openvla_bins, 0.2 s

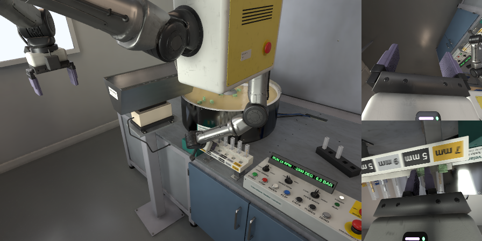R 171 133 1264, 65 21 73, -65 -34 68, 16. L -376 -107 704, 6 87 48, 72 -37 59, 94. Base. Camera 858, -6 -87 -48

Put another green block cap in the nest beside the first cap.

128 128 128 128 128 128 70 128 128 128 128 128 128 255 128 128 128
